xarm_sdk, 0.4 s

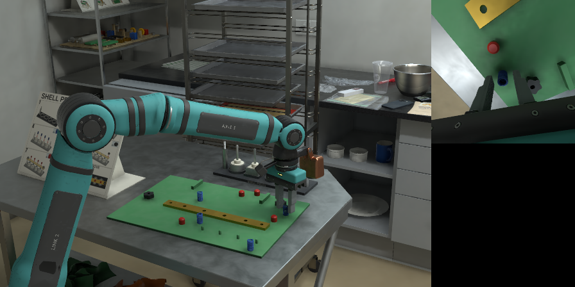R 799 -125 36, 0 0 -100, -15 99 0, 34. Camera -188 -1311 799, 50 79 -35, 84 -55 -3
arm.set_servo_cartesian([799.0, -125.4, 35.9, 180.0, 0.2, -171.5])
arm.set_gripper_position(259)

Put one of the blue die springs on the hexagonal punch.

arm.set_servo_cartesian([799.0, -125.5, 35.2, 180.0, 0.2, -171.5])
arm.set_gripper_position(32)
